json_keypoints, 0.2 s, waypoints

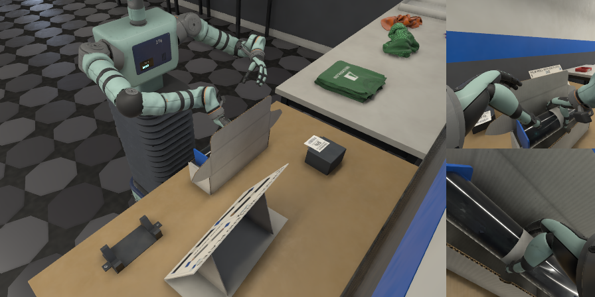R 540 6 923, 11 8 -99, 99 -8 10, 60, tips 7 2 104, 19 74 105, 5 75 106. L 491 172 1096, 14 -77 -62, -92 13 -36, 75, tips 13 5 104, 18 -81 105, 3 -83 105. Base. Camera 1113 -639 1705, -50 52 -69, 73 69 -1
{"right": {"points": [527.2, -4.2, 1042.2, 500.7, 8.7, 919.2, 579.9, 2.4, 927.4], "thumb": [7.2, 2.1, 104.1], "index": [18.7, 74.1, 105.5], "middle": [4.8, 75.0, 105.9]}, "left": {"points": [475.0, 264.4, 1170.7, 447.7, 178.3, 1078.5, 535.2, 165.8, 1113.1], "thumb": [12.9, 5.5, 104.4], "index": [17.7, -81.2, 105.4], "middle": [3.2, -82.9, 105.3]}, "base": [0.0, 0.0, 0.000]}

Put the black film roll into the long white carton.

{"right": {"points": [528.4, -4.8, 1011.5, 510.0, 7.7, 889.3, 573.8, 2.7, 896.1], "thumb": [14.2, 47.4, 93.9], "index": [17.1, 43.0, 99.4], "middle": [4.3, 57.7, 102.8]}, "left": {"points": [482.8, 252.5, 1188.4, 467.6, 175.6, 1087.6, 543.9, 158.6, 1127.1], "thumb": [12.6, 1.4, 104.2], "index": [17.8, -78.6, 105.5], "middle": [3.2, -77.9, 105.3]}}
